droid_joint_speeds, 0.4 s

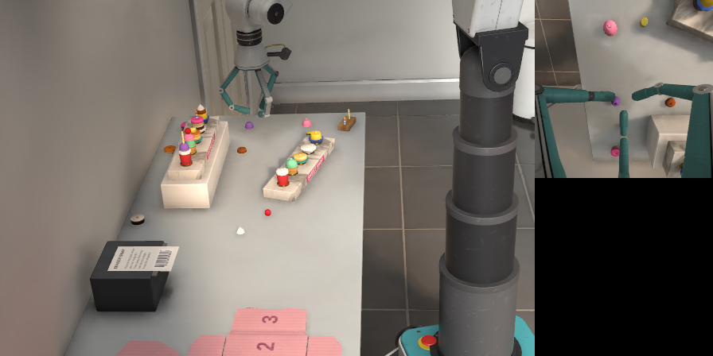R joints 39 78 -80 105 67 -54 -13, 381 -501 27, -1 1 -100, 70 72 0, 31, tips 0 -22 167, 19 11 168, -19 11 167. Torso joints 492. Base. Camera 589 1445 964, -10 -87 -49, -99 15 -8

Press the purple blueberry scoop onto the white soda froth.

[-0.01, -0.07, 0.01, -0.16, 0.04, 0.03, -0.10, 0.82, 0.000, 0.000, 0.000, 0.000, 0.000, 0.000, 0.000, 0.000, 0.000, 0.000, 0.000, 0.000, 0.000]
